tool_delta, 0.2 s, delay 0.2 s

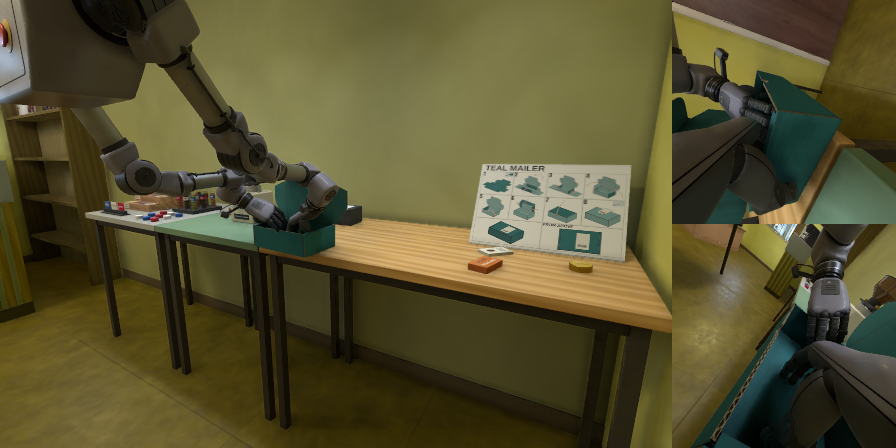R -125 313 1125, 2 100 4, -76 -1 65, 66, tips 16 7 124, 24 88 125, 5 88 125, -14 88 122, -37 89 109. L -231 293 1247, 40 78 48, -79 2 62, 17, tips 15 -31 124, 22 -63 125, 5 -63 125, -12 -64 121, -32 -64 110. Base. Camera 1110, 0 21 98, 100 2 0

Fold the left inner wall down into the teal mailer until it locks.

R510497513502501499501t499500500i500500500m500500500r500500500l500499500 L499502502500475501503t500503501i500500500m500499500r500500500l500500500 B500500500
